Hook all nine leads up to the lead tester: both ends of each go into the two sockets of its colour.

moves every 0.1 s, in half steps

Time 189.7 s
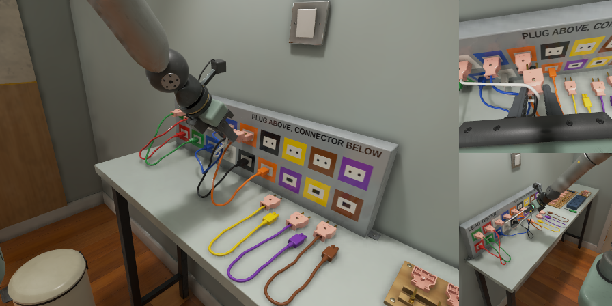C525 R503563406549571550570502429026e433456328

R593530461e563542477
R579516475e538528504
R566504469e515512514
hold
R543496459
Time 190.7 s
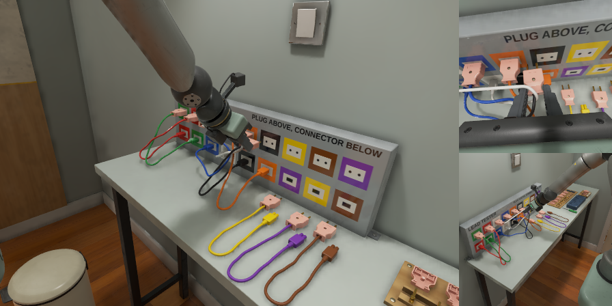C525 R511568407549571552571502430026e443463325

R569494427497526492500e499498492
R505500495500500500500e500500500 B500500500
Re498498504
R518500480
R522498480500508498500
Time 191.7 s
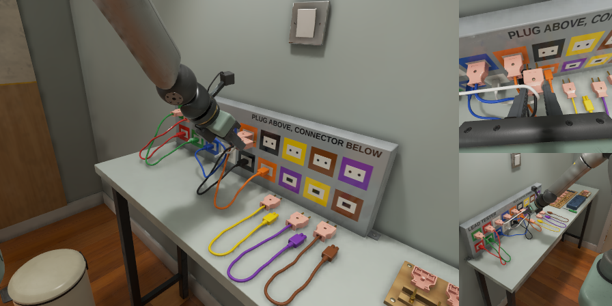C525 R507567407554570547564502423025e440461328

R483498474496544498500
R480498480498544498500
R478500485498544498500
R475502489498542500500
R468502494500542500500
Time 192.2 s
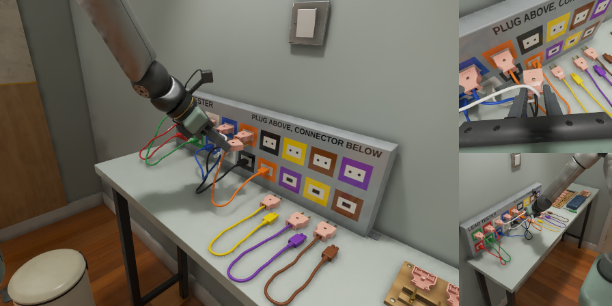C525 R499567404569570521528501404025e430456341

R464504500500540500500e483502544
R459506505500538500500e489506545
R455508509500538500500e495512540
R452510511500538502500
R448514514500538502500
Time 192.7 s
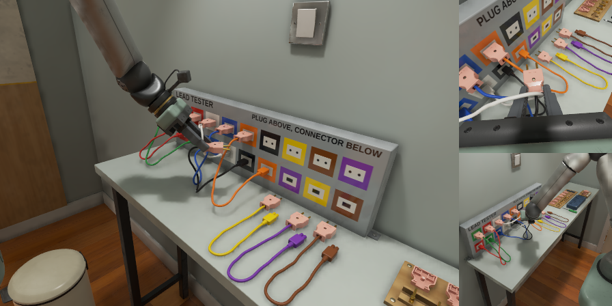C525 R487569405571570494491501400026e427458352

R448518518500536500500
R447524520500534500500
R447532522500534500500
R449536524500532500500
R453536523500526500500
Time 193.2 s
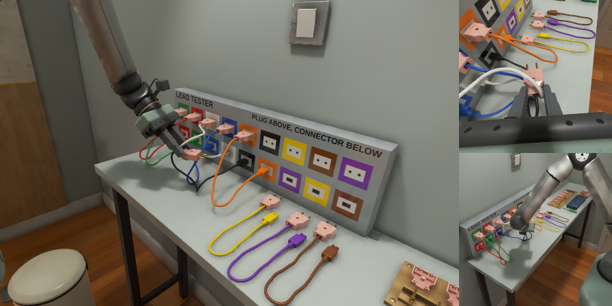C525 R472576411566570472460501408025e429466367

R472522513500514500500
hold
hold
R500500500500500500500
R500500502500498500500
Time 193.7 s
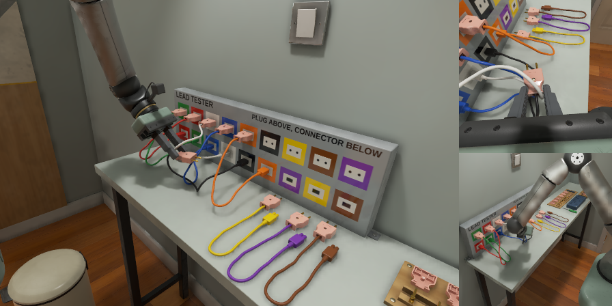C525 R470578412565570469457501410025e430469371

R498500504500486500500
R495498505500472500500
R495498507500464500500e495480477
R497498508500462500500
R495500507500464500500
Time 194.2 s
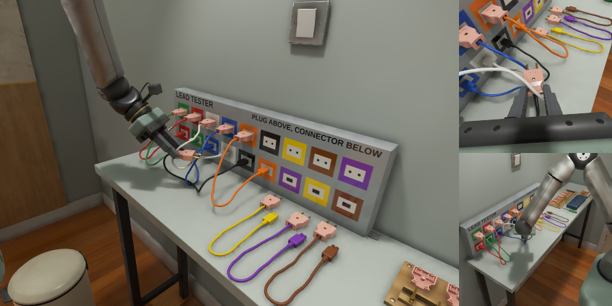C525 R469578413571569486480500402025e428465367

R493498507500464500500
R493500507500464502500
R493500507500464502500
R491500507500464500500
R493500507502466500500
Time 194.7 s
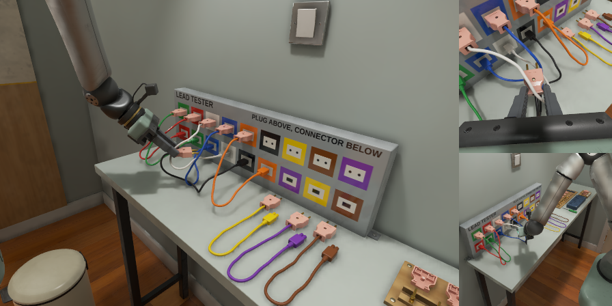C525 R467578415571570511515500401025e425460361

R493500509502466500500
R493500509500464500500
R491500507500464500500
R491500507500464500500
R491500509500464500500
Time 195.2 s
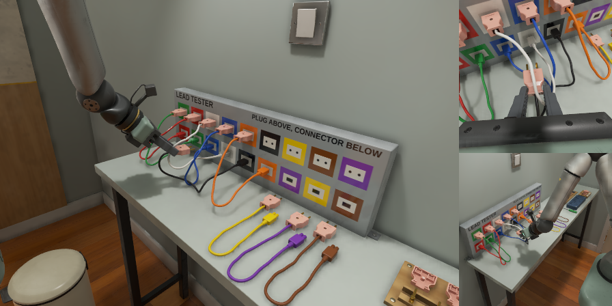C525 R464578418562570537550501414025e425458354

R493502509500464500500
R493504507500464500500
R493504509500464502500e531506461
R491502509500464502500e542512454
R493502509500464500500e548516451
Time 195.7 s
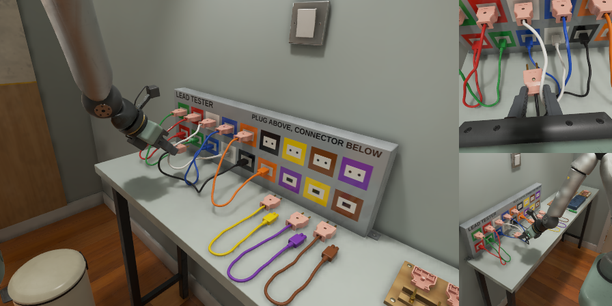C525 R463579420547570553574501433025e432458345

R493506509500464500500e552524448
R495508511500464500500e560534438
R495508509502464500500e571546428
R497508510502464500500e571554426
R497508510502464500500e564558433
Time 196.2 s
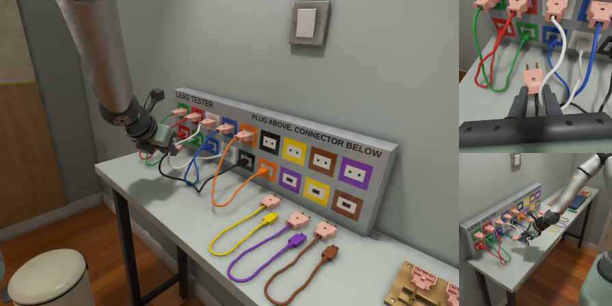C525 R461581423524570567594501466025e449469328

R497510512500464500500e553556444
R497514510500464500500e543552457
R497518510502466500500e538548470
R497522510502464500500e532544482
R499528510500464500500
